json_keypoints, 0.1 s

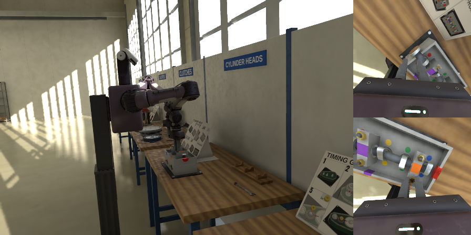R 349 -26 156, 0 0 -100, 42 -91 0, 12. L 369 192 198, 0 1 -100, 69 -72 0, 22. Base. Camera -65 -1566 579, 26 96 -13, 96 -27 -6
{"right": {"points": [349.1, -25.9, 276.3, 342.4, -10.9, 156.3, 355.7, -40.1, 156.3]}, "left": {"points": [368.7, 191.2, 317.8, 383.5, 176.8, 197.8, 354.7, 207.0, 197.9]}, "base": [0.0, 0.0, 0.000]}

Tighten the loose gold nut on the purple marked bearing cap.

{"right": {"points": [350.8, -26.7, 274.8, 351.0, -16.4, 154.8, 350.6, -36.4, 154.8]}, "left": {"points": [369.2, 191.4, 317.5, 383.9, 176.9, 197.5, 355.1, 207.1, 197.6]}, "base": [0.1, 0.0, 0.000]}
